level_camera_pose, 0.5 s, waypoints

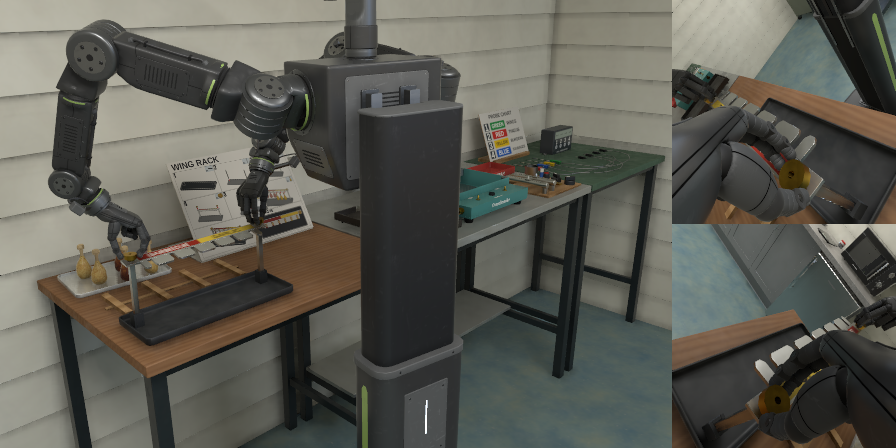R -206 493 1523, 0 100 0, -41 0 -91, 22, tips 12 19 105, 20 54 106, 6 54 106, -8 34 55, -18 33 50. L -457 492 1292, 1 100 -1, -93 0 -36, 26, tips 13 -19 105, 20 -59 105, 5 -58 105, -9 -36 47, -18 -35 43. Base. Camera 1534, -1 32 95, 100 2 0
R448623631500600500459500409022t500500500i500500500m500500500r500500500l500500500 L386623573501600499407500464026t500500500i500500500m500500500r500500500l500500500 B500500500

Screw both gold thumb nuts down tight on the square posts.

R448623631500600500425500433005t503525492i498488495m499491495r500500497l501500497 L385623573500600500462500408037t500505500i500496500m500494500r500501506l501502506
